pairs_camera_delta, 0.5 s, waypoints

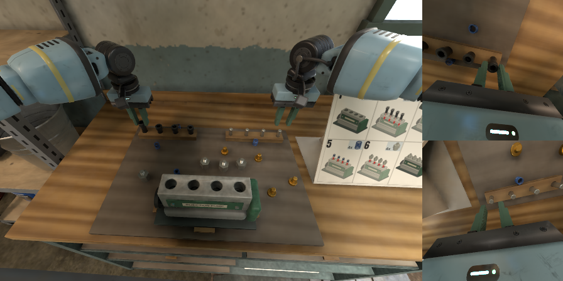R 231 -62 558, 0 67 74, -100 -4 3, 26. L -236 -65 587, 1 67 74, -100 -3 4, 23. Base. Head 3 48. Camera 473, 0 -67 -74

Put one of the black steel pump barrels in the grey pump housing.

R: position x=+0 y=+0 z=-1 | L: position x=+37 y=+2 z=-94 rotation rx=-0.1 ry=+0.0 rz=+0.0 grip=-23
